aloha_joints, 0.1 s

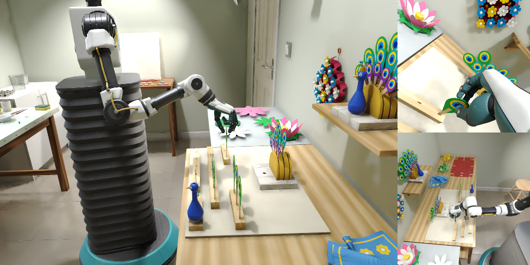R joints 1 22 109 6 -71 19, 461 -362 934, 6 -7 -100, 97 -22 8, 11, tips 15 34 124, 24 61 125, 6 58 125, -10 40 66, -22 39 60. Torso joints 445. Base. Camera 128 -1397 1332, 19 92 -35, 97 -22 -4
[0.023, 0.382, 1.911, 0.113, -1.239, 0.334, 0.11, 0.015, 0.034, 0.124, 0.024, 0.061, 0.125, 0.006, 0.058, 0.125, -0.010, 0.040, 0.066, -0.022, 0.039, 0.060, 0.445, 0.000, 0.000, 0.000]

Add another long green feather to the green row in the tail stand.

[0.024, 0.376, 1.899, 0.107, -1.230, 0.329, 0.03, 0.015, 0.038, 0.124, 0.024, 0.057, 0.125, 0.006, 0.053, 0.125, -0.010, 0.040, 0.066, -0.021, 0.039, 0.060, 0.445, 0.000, 0.000, 0.000]
